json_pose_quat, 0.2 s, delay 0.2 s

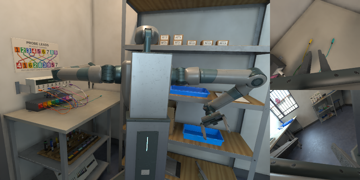R -118 -427 820, -89 31 -33, 45 66 -60, 128. L 665 496 935, 50 16 -85, 29 -96 0, 25. Base. Camera -889 128 1235, 98 -7 -20, -6 -100 4
{"right": {"position": [-0.118, -0.427, 0.820], "rotation": [0.569, -0.397, -0.713, 0.101], "gripper": 0.128}, "left": {"position": [0.665, 0.496, 0.935], "rotation": [0.042, -0.952, -0.143, -0.269], "gripper": 0.025}, "base": [0.000, 0.000, 0.000]}

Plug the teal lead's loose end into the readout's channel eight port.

{"left": {"position": [0.751, 0.434, 0.891], "rotation": [0.003, -0.965, -0.011, -0.262]}}
